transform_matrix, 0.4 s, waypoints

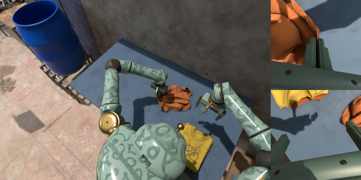R 512 -23 230, -1 -1 -100, -8 100 -1, 110. L 483 295 72, 0 1 -100, -17 99 0, 3. Base. Camera 47 -38 1020, 31 43 -85, 73 -68 -8
right matrix: -0.996 -0.083 -0.011 0.512 -0.083 0.997 -0.006 -0.023 0.012 -0.005 -1.000 0.230; gripper: 0.110
left matrix: -0.985 -0.171 0.001 0.483 -0.171 0.985 0.005 0.295 -0.002 0.005 -1.000 0.072; gripper: 0.003
base: 0.000 0.000 0.000

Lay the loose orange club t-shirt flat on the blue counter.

right matrix: -0.996 -0.083 -0.011 0.512 -0.083 0.997 -0.006 -0.024 0.012 -0.005 -1.000 0.230
left matrix: -0.985 -0.172 0.001 0.483 -0.172 0.985 0.005 0.294 -0.002 0.005 -1.000 0.072; gripper: 0.006
base: -0.005 0.032 0.047
